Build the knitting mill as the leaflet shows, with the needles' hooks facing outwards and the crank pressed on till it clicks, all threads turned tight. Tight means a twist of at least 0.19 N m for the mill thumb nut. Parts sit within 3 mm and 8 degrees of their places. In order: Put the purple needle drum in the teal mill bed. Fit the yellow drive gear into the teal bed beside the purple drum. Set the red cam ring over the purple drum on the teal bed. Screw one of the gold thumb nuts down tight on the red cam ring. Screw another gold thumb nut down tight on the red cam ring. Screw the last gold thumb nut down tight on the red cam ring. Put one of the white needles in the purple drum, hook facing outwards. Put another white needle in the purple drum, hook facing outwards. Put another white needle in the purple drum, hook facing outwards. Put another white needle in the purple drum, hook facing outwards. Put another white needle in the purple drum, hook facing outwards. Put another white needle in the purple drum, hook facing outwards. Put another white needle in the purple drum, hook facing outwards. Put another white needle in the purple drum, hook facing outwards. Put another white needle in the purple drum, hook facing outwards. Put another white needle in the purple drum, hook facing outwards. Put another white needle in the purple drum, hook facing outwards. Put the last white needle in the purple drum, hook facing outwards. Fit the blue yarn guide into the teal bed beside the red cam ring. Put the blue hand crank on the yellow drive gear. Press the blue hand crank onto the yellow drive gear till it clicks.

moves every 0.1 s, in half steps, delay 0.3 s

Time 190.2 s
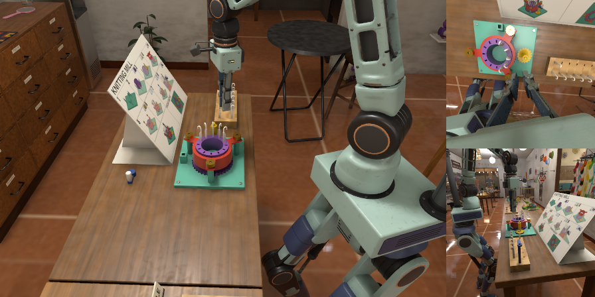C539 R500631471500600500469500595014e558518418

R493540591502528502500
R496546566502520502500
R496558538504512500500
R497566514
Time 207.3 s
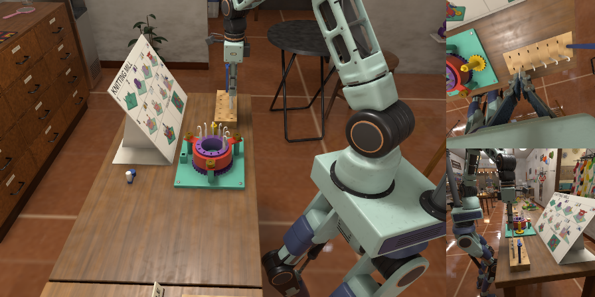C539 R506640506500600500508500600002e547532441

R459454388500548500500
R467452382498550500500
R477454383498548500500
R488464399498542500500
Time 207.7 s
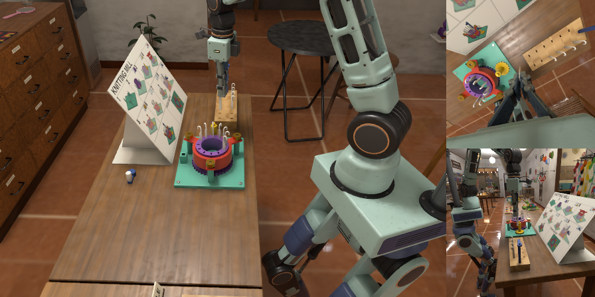C539 R497630487500600501536499593002e548525428

R497474414498536500500
R501488420498534500500
R503502422498532500500
R509520419498532500500
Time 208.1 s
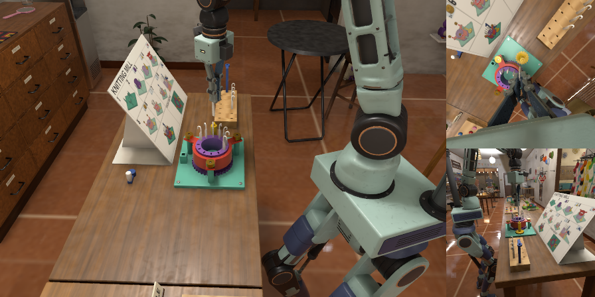C539 R493621463500600502565499576002e555518413

R513536421498530500500
R514546431498526500500
R511546445498522500500
R506542468
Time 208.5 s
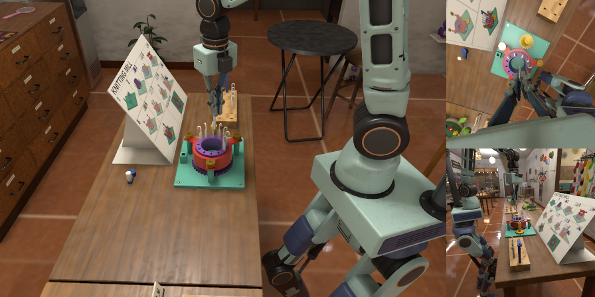C539 R494623446500600501581499559002e562515407

R503536488500504500500
R502526498
R500516500
R500508502500500500500
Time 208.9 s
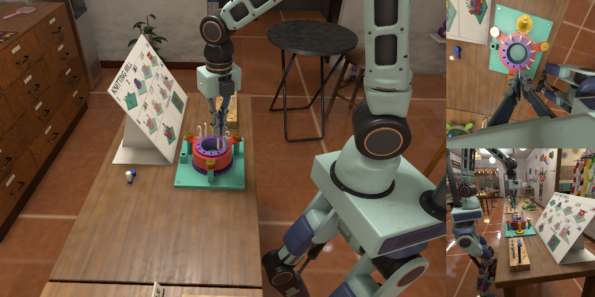C539 R496633436500600501588500548002e563515404

hold
hold
hold
hold
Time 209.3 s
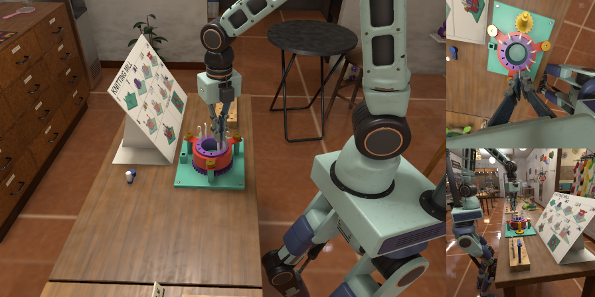C539 R497636436500600501588499548002e560515405

hold
hold
hold
R500506500
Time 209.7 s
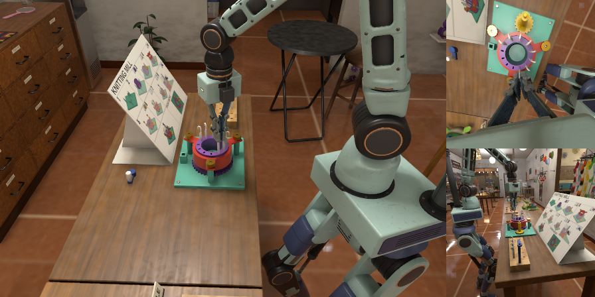C539 R497636436500600501588499548002e560515405

R500516500
R500528500
R500532500
R502528500
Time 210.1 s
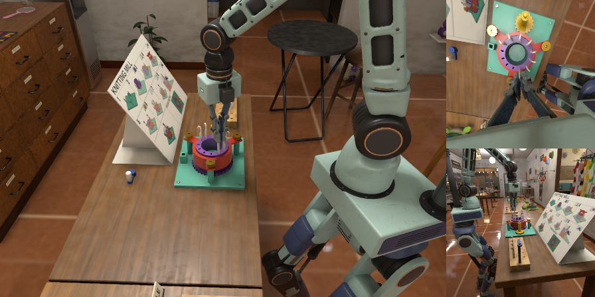C539 R497637436500600501588499548002e560515405

R502520500
hold
R500502500500500500510
R500500500500500500503
